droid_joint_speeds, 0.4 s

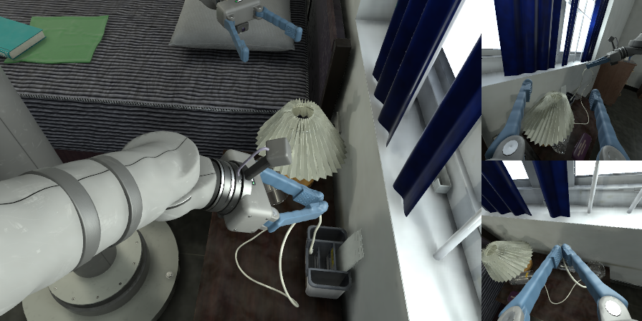R joints 84 32 -127 102 164 48 97, 631 -87 357, 74 34 -58, 42 -91 0, 0. L joints -9 34 3 89 -70 59 -114, 512 296 371, 67 -74 -7, -74 -67 -1, 124. Camera 574 -380 814, -12 61 -78, 98 19 0

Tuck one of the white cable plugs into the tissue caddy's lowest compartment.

[0.00, 0.00, 0.00, 0.00, 0.00, 0.00, 0.00, 1.00, 0.00, 0.00, 0.00, 0.00, 0.00, 0.00, 0.00, 0.00]
